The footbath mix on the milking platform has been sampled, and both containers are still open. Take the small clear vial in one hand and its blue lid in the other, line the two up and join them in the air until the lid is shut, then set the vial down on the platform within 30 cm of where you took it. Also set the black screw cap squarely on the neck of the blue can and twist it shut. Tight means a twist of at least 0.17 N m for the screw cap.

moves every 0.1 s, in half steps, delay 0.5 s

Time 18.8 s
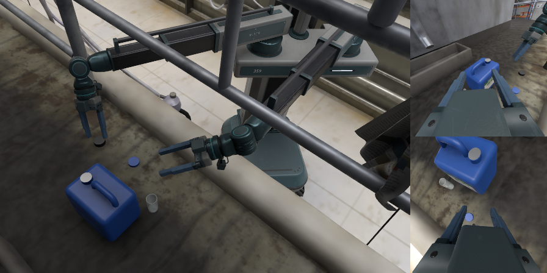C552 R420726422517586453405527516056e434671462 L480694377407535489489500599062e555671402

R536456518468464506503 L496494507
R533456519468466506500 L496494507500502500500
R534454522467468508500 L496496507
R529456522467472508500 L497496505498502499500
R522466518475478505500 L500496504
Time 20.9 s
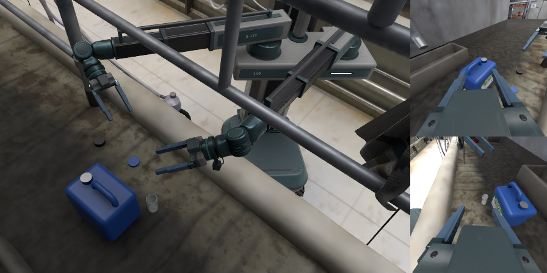C552 R441710433553553434423500437066e433676481 L478699380407535492492500600062e553676403

R502542501e498542499 L502544501e499542497
R504544502e498544499 L502544501e499544497
R501544503e498544499 L502542501500500504500e499544497
R501542503e497544501 L504542502e498544499
R502544501e498542499 L504546502e498542499
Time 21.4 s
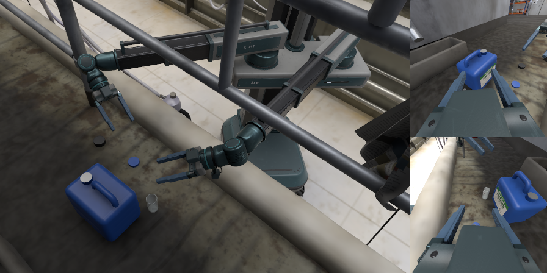C552 R441723433553555435423500437066e433689481 L477712380407537493492500600062e552689403

R502544501e499542497 L502546501e496542498
R502544501e498542499 L501544503e496542498
R501544503e498544499 L501544503e498544499
R501542503e498542499 L502542501e498542499
R502542501e498542499 L502542501e498542499
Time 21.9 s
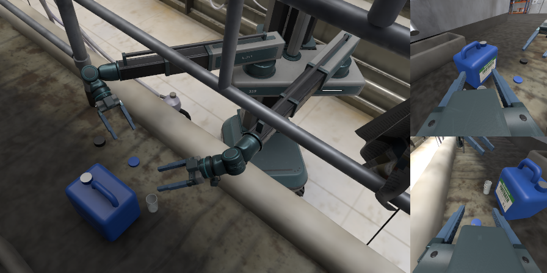C552 R441735433553555435423500437066e433701481 L477723380407536493492500600062e552701403

R502544501e498544499 L502544501e498544499
R502544501e498544499 L502544501e498544499
R502544501e498542499 L502544501e496542498
R502542501e498542499 L502542501e498542499
R502534501e496542503 L501536503e500542500
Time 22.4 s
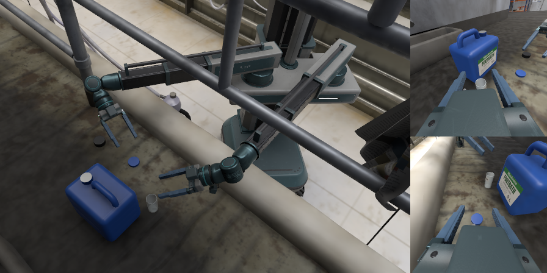C552 R441747433553555435423500437066e433713481 L477736380407537493492500600062e552713403

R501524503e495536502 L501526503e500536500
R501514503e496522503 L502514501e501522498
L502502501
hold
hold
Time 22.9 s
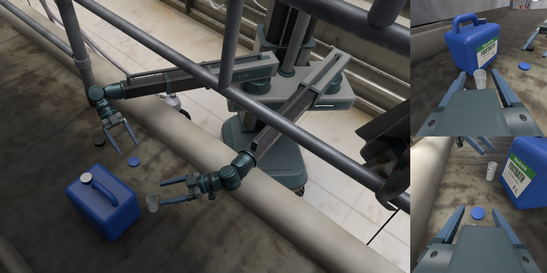C552 R441761433553555435423500437066e433726481 L477749380407536493492500600062e552726403

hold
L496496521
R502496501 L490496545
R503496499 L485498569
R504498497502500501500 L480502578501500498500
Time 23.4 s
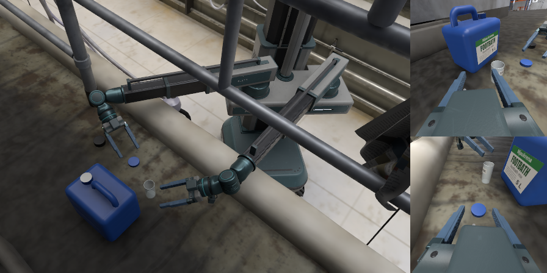C552 R441765433554553434423500437066e433731481 L477754380407535493492500600062e553731403

R505504494504500502500 L477514562502502492500
R510510489506500505500 L474528538501502485500
R515514485508500506500 L472540515502500479500
R515516485508500506500 L471546503501500476500
R511516488508500506500 L475540496500500478500
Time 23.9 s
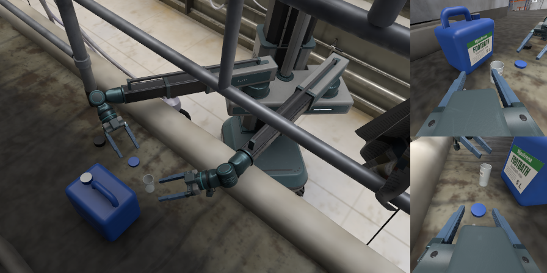C552 R441765433553553434423500437066e433731481 L475754389407535493492500600062e551731411

R511514492508500506500 L480532499501500480500
R507512495507500508500 L485524499501500485500
R505510496507500508500 L488514498501500489500
R504508497506500505500 L491508500500500491500
R503504499505500503500 L493506501
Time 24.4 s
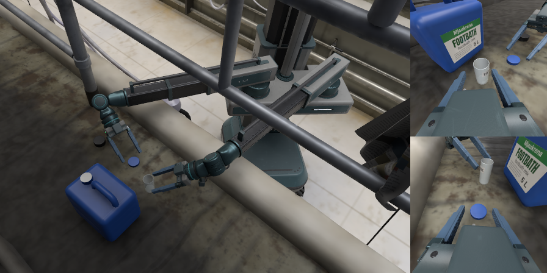C552 R444769429551560438423500437066e436731477 L468762398413549494493500600062e541731418

hold
R502496501 L499498502500500500500
R502496501499500502469 L502496501500500500466
R502496501 L502496501
hold
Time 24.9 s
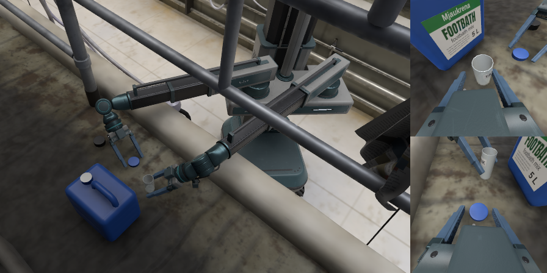C552 R445774427547567442423500437066e440731473 L463769397420560494493500600062e532731417

hold
hold
hold
hold
hold
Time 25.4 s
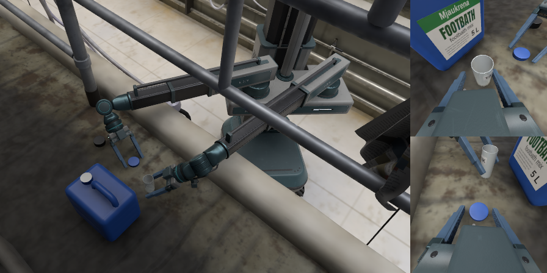C552 R445774427547568443423500437066e441731472 L463770397421561494493500600062e531731417

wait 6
R502490501 L500492500
R502480501e498486499 L500482500e498486499
R502466501e498472499 L502468501e500472500
R502452501e497462501 L504452502e502462501
R502442501e494456503 L502442501e504456502
R502438501e494456503 L502440501e504456502
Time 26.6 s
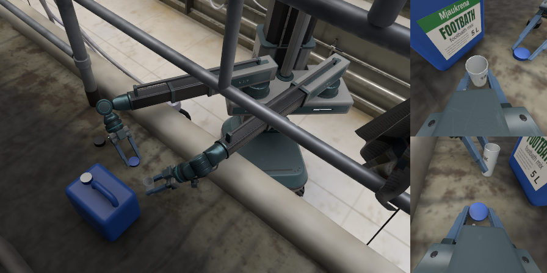C552 R445774427547568443423500437045e441731472 L463770397421561494493500600037e531731417

R502442501502500501500e495458502 L501444503e502458501
R501446503e496458500 L501446503e499458502
R501446503e497458501 L502446501e500458500
R502446501e497458501 L502446501e500458500
R502446501e498458499 L502448501e498458499
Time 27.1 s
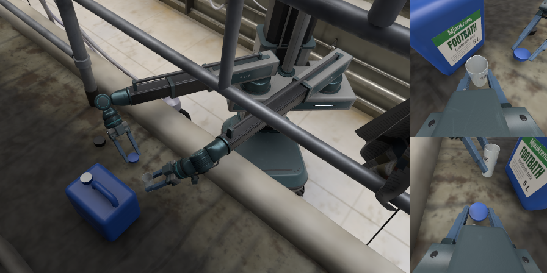C552 R445765427547567443423500437045e440723473 L463761397421560494493500600037e531723417

R502450501e499458497 L499452502e496458500
R502462501e502460496 L501462503e493460501
R502478501e500478496 L502478501e496478500
hold
hold
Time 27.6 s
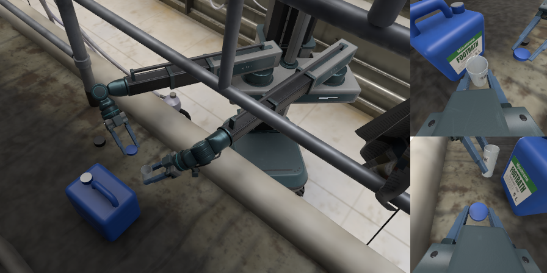C552 R445753427548566442423500437045e440710473 L463748397420560494493500600037e532710417

hold
hold
R503486495497500496500 L502498510499500497500
R506476488493500492500 L501502521
R510462480488500485500 L498508535497500492500
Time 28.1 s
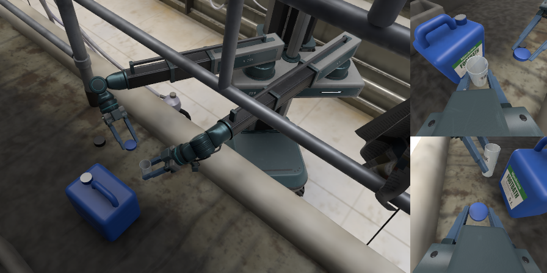C552 R446745427547568443423500436045e441703472 L462741397421561494493500600037e531703417

R516448474482498479500 L498512546495500488500
R517440473478496477500 L497514553495500488500
R518438473481498476500 L500512552495500488500
R524448476485498481500 L501510541496500491500
R533460479489498487500 L501504528497500494500
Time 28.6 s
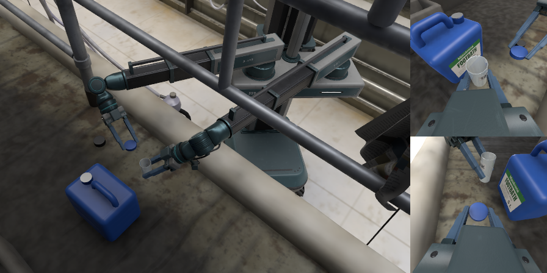C552 R446744426549565441423501436045e440703472 L462742399422562494493500600037e531703419

R541474481493498492500 L502500514
R545486483 L501498507
R541494485 L501496503
R532498490499500502500
R519498494 L502494501
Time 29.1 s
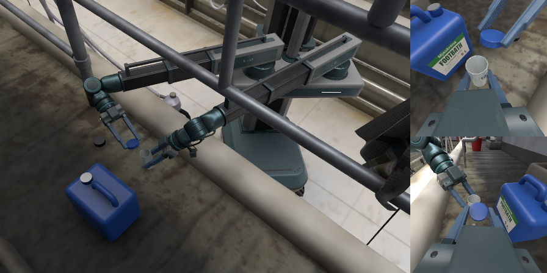C552 R451731418561544434425505434045e437703469 L462746412428569491493506600037e527703432

R510498498
R504498500500500500500
hold
R502496501500500500500
L501494503
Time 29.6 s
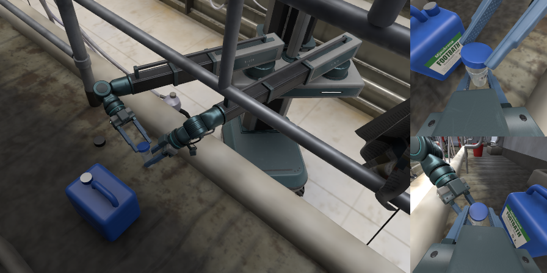C552 R461728413563540433425505434045e446703466 L462747414429570490493507600037e527703433

hold
R501500503501500503500 L499492502501500503500
R498504504502500505500 L499490502
R499504502502500505500 L500490500503500504500
R503504499502500505500 L502490501503500504500
R506502497
R506500497504500502500 L501498503498500499500
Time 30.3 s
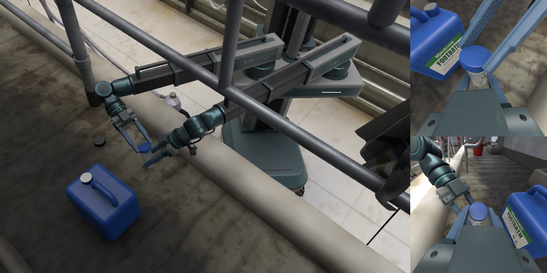C552 R462729413562540433425505434045e447703466 L462747414429570490493507600037e527703434

R504508497508498502500 L504506502497500494500
R504514497512498504500 L504512500497500489500
R504516500512498502500 L506514501497502489500
R504516502512498502500 L506512501497502489500
R502510501508500502500 L504508502497500492500
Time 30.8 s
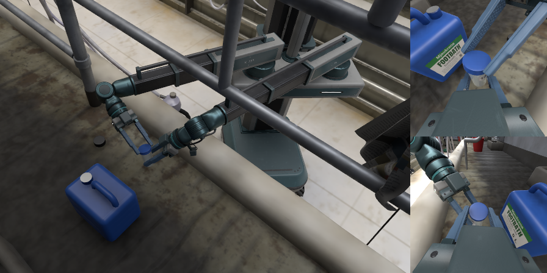C552 R462731413561544434425503434045e448703465 L461746414427568491493505600037e528703433

R501504503504500502500
L502498501498500499500
L502496501
hold
hold
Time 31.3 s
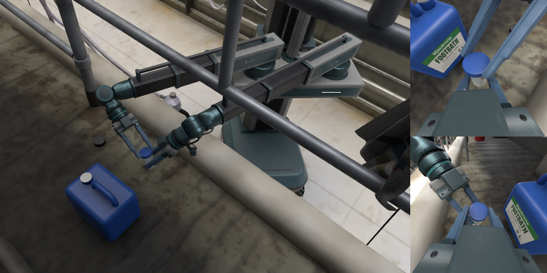C552 R462735412561551439426509433045e448703462 L463749413433574490494508599037e525703434

R502498501501500503500 L500492500501500503500
R504502500502500505500 L499490502503500504500
R504506500502500505500 L499488502502500505500
R504508502503500506500 L496486503501500507500
hold
hold
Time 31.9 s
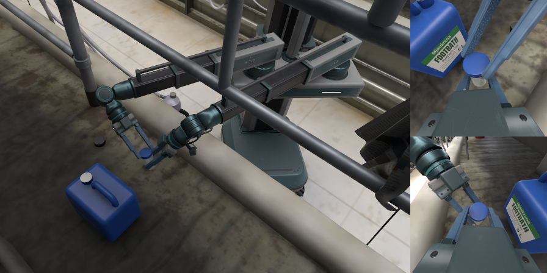C552 R462736413560553440426509433045e448703461 L463750413434575489494509599037e525703434

R504502500504500502500 L502492501499498502500
R504498502503500499500 L502496501498498499500
L502496501498500499500
R504496502
L502496501
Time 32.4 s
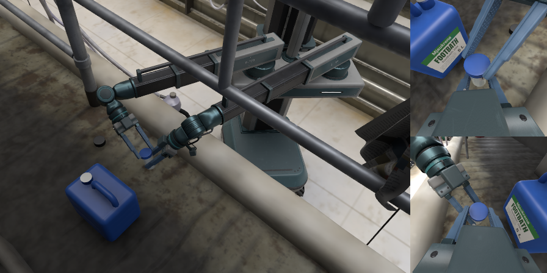C552 R462737413559554440426507433045e449703462 L462749413433574490494508600037e525703433

R502496501
hold
R504500502502500501500 L499492502499500502500
R504502500503500504500 L499490502500500504500
R504506500504500505500 L496486503
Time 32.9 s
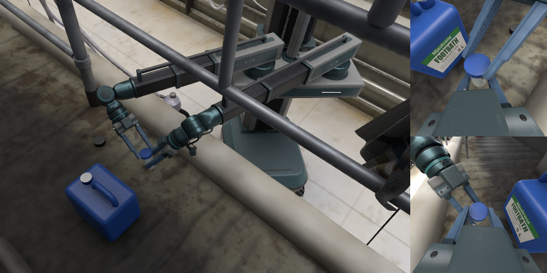C552 R462737413559554440426508433045e449703462 L463749413434574490494508599037e525703433

R504510500505500507500 L496484503501500507500
hold
R505508498504500505500
R504502500504500500500 L499492502498498504500
R504498502504500497500 L502496501497498501500
R504496502501500498500 L502496501
hold
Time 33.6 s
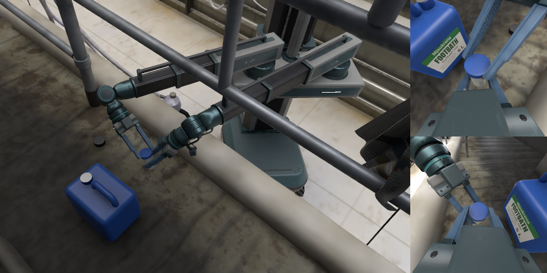C552 R462737413559555440426507433045e449702462 L462749413433574490494508600037e525702433

hold
R502496501
R502496501501500498511
hold
hold
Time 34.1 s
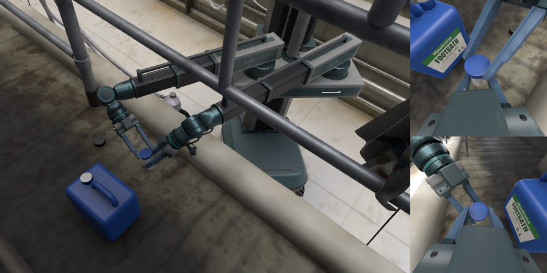C552 R463737412559555441426507433045e449702461 L462749413433574490494508599036e525702433

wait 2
R502488505497500496500
R497478510493500492500
R487468516489502487500 L502494501503498504500
R479462523487502486500 L504490502503496506500
R474468529489504490500 L504482500506492510500
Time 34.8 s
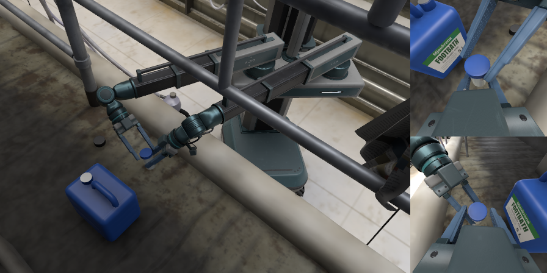C552 R462737412559555441426507433055e449702461 L463749413433573489494509599036e525702434

R472478533494506495500 L505474498511488514500
R479488527498506499500 L507476499510490512500
R486494518 L506482501506492510500
R493496510500502500500
L502494501
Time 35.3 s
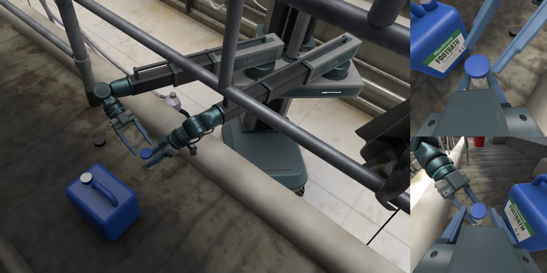C552 R460732415562546437426509433056e445703466 L462748413431572490492507599036e526703434

hold
hold
L502496501
R502504501e498508499 L502504501e496508498
R502518501e498522499 L502518501e496522498
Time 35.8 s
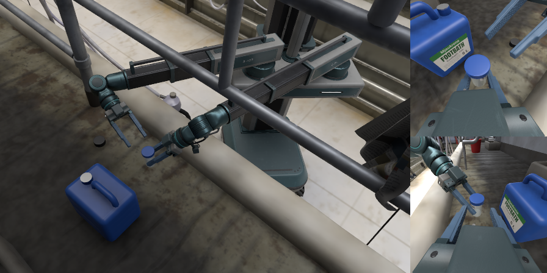C552 R454730421561543433423509436056e441703473 L464744413426566488484499599036e531703434

R502534501e500536500 L502534501e496536498
R502546501e501544498 L502548501e494544499
R502554501e501544498 L502556501e490544497
R502548501e501544498 L499550502e492544498
R502544501e500544500 L501546503e496544500
R501542503e500542500 L502544501e498542499
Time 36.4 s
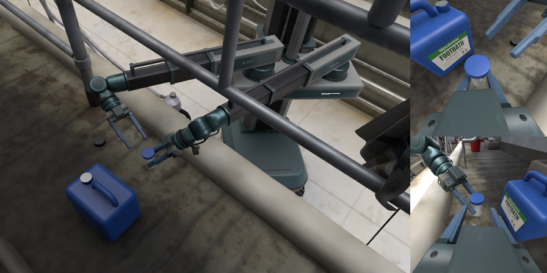C552 R454733421561543433423509436056e441705473 L463748413426566488484499599036e531705434

R501542503e499542502 L502544501e498542499
R502540501e499542502 L502542501e498542499
R502530501e497540501 L502532501e504540500
R502512501e497524501 L502514501e503524499
L502502501500500500500
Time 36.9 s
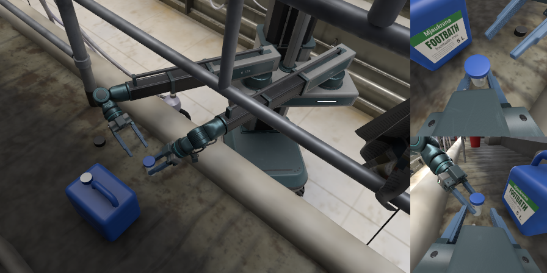C552 R454747421560544433423509437056e441718472 L463761413427567489484499599036e530718434

hold
hold
hold
L500500500499500497526
hold
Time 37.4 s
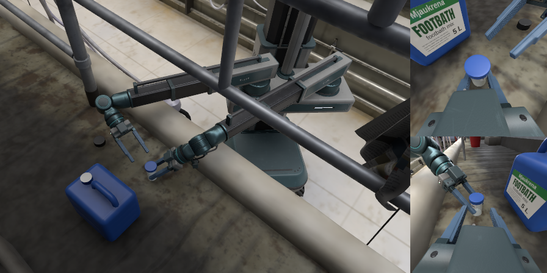C552 R454755421561542433423509436056e441728473 L464769413425565489484499599036e531728434

hold
hold
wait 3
L502496501
hold
hold
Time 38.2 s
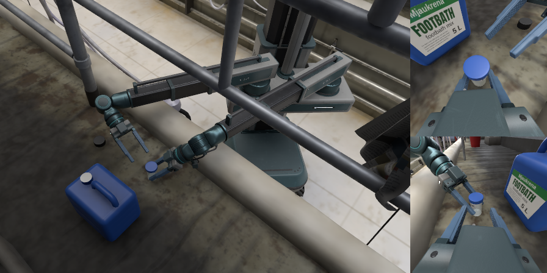C552 R454755421561543433423509436056e441728473 L463769413425566488484499599050e531728434

R502494501 L502494501
R502484501e500488500 L502482501e498488499
R502466501e500470500 L502466501e498470499
R502450501e497460501 L502450501e500460500
R501442503e496456503 L502442501e503456499
R501440503e496456503 L502440501e504456500
R502446501e497458501 L502446501e500458500
R502458501e501458498 L502458501e494458499
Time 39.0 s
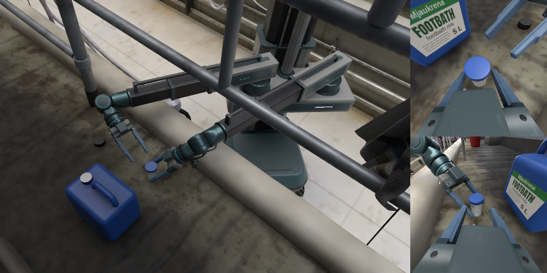C552 R454753421561543433423509436056e441727473 L463768413426566488484499599062e530727434

R502474501e501472498 L502474501e494472499
hold
hold
hold
hold
